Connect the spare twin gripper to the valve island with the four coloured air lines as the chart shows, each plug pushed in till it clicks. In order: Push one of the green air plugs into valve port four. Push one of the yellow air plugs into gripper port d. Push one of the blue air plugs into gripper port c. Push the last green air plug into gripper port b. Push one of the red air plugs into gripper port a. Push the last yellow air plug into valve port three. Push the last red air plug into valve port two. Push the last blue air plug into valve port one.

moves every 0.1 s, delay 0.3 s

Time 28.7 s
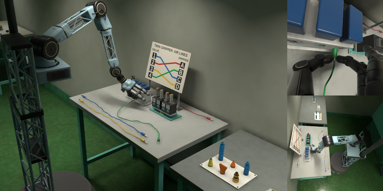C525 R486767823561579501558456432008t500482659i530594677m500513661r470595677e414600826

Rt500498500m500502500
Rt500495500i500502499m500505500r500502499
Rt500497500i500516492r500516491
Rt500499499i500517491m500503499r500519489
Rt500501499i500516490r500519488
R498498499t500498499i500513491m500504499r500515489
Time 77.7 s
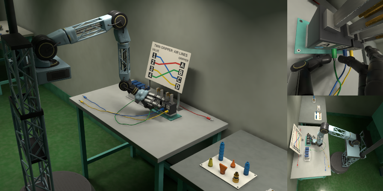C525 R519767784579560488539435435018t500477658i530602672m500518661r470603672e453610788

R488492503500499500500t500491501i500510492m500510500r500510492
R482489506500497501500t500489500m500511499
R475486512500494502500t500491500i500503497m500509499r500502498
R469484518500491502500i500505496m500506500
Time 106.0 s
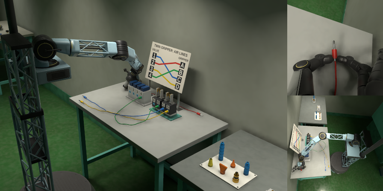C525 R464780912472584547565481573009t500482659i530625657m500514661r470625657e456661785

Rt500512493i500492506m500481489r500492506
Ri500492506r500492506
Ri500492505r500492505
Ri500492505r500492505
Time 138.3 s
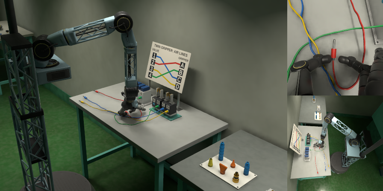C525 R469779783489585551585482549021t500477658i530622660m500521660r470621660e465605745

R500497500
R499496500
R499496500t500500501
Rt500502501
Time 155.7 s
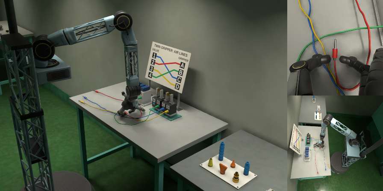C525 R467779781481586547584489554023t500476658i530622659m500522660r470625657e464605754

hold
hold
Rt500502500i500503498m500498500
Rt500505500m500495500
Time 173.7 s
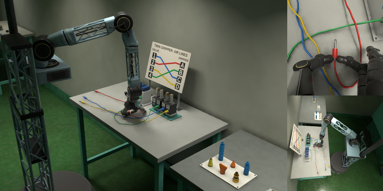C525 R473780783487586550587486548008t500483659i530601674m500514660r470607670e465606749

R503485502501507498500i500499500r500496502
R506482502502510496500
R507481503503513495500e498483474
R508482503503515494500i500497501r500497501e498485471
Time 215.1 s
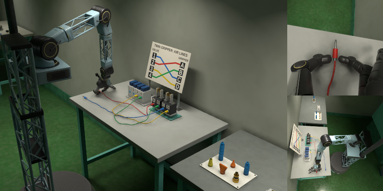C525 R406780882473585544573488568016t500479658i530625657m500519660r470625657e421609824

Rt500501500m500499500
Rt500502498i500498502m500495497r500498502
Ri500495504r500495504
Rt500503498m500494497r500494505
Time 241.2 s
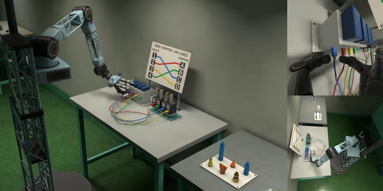C525 R462767851575563481538434435022t500476658i530621660m500521660r470619662e386611844

R476463480510496506500t500491501m500508500
R476461475512496509500t500489502m500511501
R477460473512495510500t500488507m500512506
R478461472512495510500t500489511m500511511
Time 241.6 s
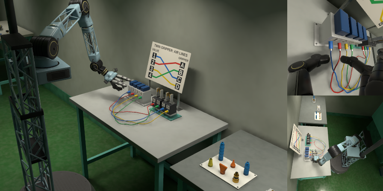C525 R454756847573568490544443431031t500472658i530624657m500526661r470625656e382599841

R480464475512495509500t500489514m500507512
R482468478511496508500m500507510
R487476483508497507500m500504506
R491483489505498505500t500498503
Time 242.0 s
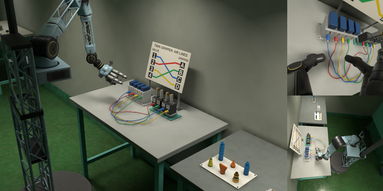C525 R443740837563577507555461426059t500458666i530625657m500541669r470625657e386574827

R496491495t500501500
hold
Rt500501499
hold
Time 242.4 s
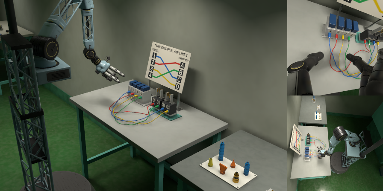C525 R438731831557580518561474425071t500452675i530625657m500546677r470625657e394560812

hold
hold
hold
hold
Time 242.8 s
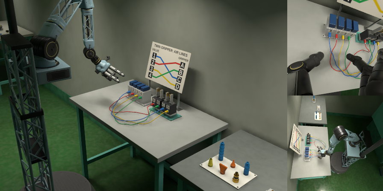C525 R438730831556581518561474425070t500453675i530625657m500546677r470625657e394559811

hold
hold
hold
hold
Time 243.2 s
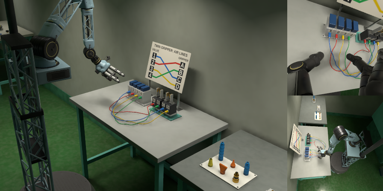C525 R438730831556581518561474425070t500453675i530625657m500546677r470625657e394559811

hold
hold
hold
hold
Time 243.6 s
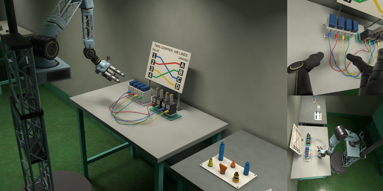C525 R438730831556581518561474425070t500453675i530625657m500546677r470625657e394559811

done
